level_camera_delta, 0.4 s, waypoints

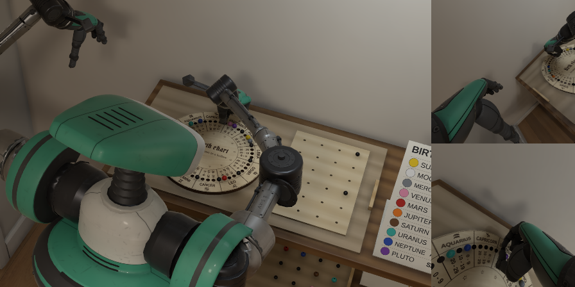R 104 1372 1422, -1 100 -1, 43 1 90, 0, tips 18 34 106, 19 56 108, 6 43 68, -10 41 60, -21 40 55. L -262 1128 1394, -1 100 0, -53 0 -85, 96, tips 15 12 123, 21 -106 124, 4 -106 125, -13 -107 122, -28 -104 102. Base. Camera 1414, 4 72 69, 100 -5 0

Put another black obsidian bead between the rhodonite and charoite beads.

R497502502500500500500t500501499i501498498m500500499r500500500l501500500 L500500500500500499500 B500500500
